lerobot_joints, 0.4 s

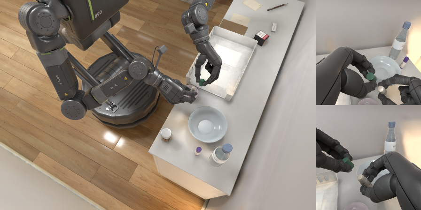R joints 36 21 -47 120 -11 -68 91, 542 -17 111, 45 56 -69, 88 -39 26, 12, tips 15 31 125, 25 57 126, 6 59 125, -10 43 56, -22 42 51. L joints 85 42 -82 118 31 -58 114, 555 26 161, 16 -64 -75, -98 -22 -3, 11, tips 15 -31 124, 24 -58 125, 6 -57 125, -10 -43 56, -22 -42 51. Torso joints 143. Camera 724 -383 880, -30 29 -91, 77 64 -5
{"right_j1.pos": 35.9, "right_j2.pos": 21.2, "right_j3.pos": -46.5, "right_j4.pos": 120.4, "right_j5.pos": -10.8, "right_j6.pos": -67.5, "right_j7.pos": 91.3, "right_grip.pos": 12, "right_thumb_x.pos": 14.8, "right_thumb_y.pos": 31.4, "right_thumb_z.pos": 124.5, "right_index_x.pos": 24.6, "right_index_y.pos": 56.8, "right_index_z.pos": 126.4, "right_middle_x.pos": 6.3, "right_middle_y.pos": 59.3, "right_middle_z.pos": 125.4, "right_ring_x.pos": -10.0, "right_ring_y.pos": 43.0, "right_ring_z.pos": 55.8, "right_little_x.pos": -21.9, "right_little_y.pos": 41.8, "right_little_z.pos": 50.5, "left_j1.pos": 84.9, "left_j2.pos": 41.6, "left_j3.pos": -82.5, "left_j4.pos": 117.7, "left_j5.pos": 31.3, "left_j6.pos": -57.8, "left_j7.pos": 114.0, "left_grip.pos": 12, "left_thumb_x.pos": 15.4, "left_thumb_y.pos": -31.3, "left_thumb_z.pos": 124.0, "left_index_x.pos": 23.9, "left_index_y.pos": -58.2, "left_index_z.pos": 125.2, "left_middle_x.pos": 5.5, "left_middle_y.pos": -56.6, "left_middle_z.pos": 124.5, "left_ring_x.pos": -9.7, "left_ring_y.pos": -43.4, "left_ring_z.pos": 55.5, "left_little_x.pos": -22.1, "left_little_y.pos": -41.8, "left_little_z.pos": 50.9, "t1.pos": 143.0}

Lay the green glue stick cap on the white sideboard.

{"right_j1.pos": 33.4, "right_j2.pos": 22.7, "right_j3.pos": -45.1, "right_j4.pos": 120.3, "right_j5.pos": -3.7, "right_j6.pos": -60.4, "right_j7.pos": 93.9, "right_grip.pos": 0, "right_thumb_x.pos": 16.7, "right_thumb_y.pos": 46.2, "right_thumb_z.pos": 120.1, "right_index_x.pos": 22.5, "right_index_y.pos": 49.0, "right_index_z.pos": 123.4, "right_middle_x.pos": 6.0, "right_middle_y.pos": 53.8, "right_middle_z.pos": 123.1, "right_ring_x.pos": -10.1, "right_ring_y.pos": 43.2, "right_ring_z.pos": 55.7, "right_little_x.pos": -21.6, "right_little_y.pos": 41.8, "right_little_z.pos": 50.4, "left_j1.pos": 91.1, "left_j2.pos": 32.4, "left_j3.pos": -89.3, "left_j4.pos": 96.7, "left_j5.pos": 41.8, "left_j6.pos": -56.6, "left_j7.pos": 94.9, "left_grip.pos": 0, "left_thumb_x.pos": 15.4, "left_thumb_y.pos": -40.9, "left_thumb_z.pos": 122.0, "left_index_x.pos": 22.9, "left_index_y.pos": -53.4, "left_index_z.pos": 124.2, "left_middle_x.pos": 5.4, "left_middle_y.pos": -51.7, "left_middle_z.pos": 122.0, "left_ring_x.pos": -9.9, "left_ring_y.pos": -42.8, "left_ring_z.pos": 55.8, "left_little_x.pos": -21.6, "left_little_y.pos": -41.0, "left_little_z.pos": 51.1, "t1.pos": 143.1}
